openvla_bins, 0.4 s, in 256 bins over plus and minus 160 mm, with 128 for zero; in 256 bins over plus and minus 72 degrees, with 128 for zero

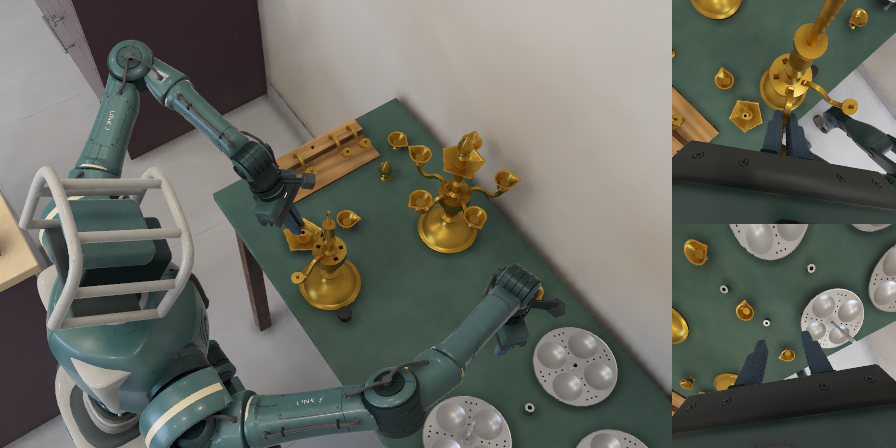R 303 213 1526, 0 52 85, 20 84 -51, 46. L -81 4 1671, 37 59 72, -35 80 -48, 7. Base. Camera 2403, 0 -52 -86

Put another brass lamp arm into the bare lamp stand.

128 128 128 128 128 128 106 131 135 137 127 128 129 1 128 128 128
